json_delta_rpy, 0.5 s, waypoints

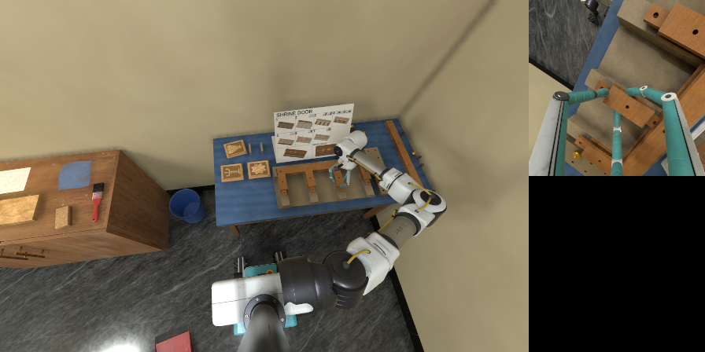R 465 -473 65, -24 0 -97, 97 0 -24, 38, tips 0 -24 198, 22 14 199, -23 14 199. Base. Camera 39 -20 1156, 43 -5 -90, -13 -99 -1

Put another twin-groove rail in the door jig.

{"arm": {"position": {"x": 24.1, "y": -1.2, "z": 0.0}, "rotation": {"roll": 0.0, "pitch": 0.3, "yaw": -0.5}, "grip": 0.13, "thumb": {"thumb_x": 0.0, "thumb_y": 12.1, "thumb_z": -3.1}, "index": {"index_x": -22.8, "index_y": -10.0, "index_z": -7.9}, "middle": {"middle_x": 23.2, "middle_y": -10.8, "middle_z": -7.9}}, "base": {"forward": -0.1, "left": -0.3, "turn_left": 0.0}}
